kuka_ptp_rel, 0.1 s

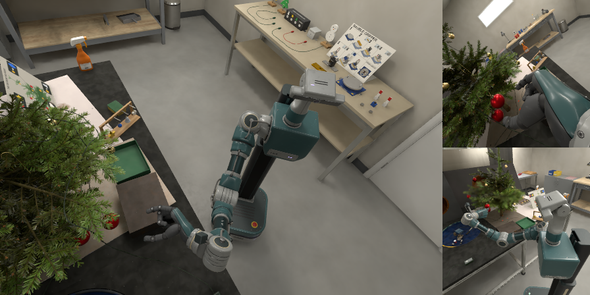R joints 63 5 -2 69 -89 -113 131, 585 -414 393, 29 -92 -26, -95 -30 0, 44, tips 15 6 125, 15 87 126, 6 44 74, -10 41 66, -22 39 59. Torso joints 679. Base. Camera 806 -261 1137, -61 0 -80, -19 97 15

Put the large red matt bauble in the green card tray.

PTP_REL {A1 -0.18, A2 1.05, A3 0.84, A4 -0.58, A5 0.93, A6 1.19, A7 0.75}
GRIP(44.0)
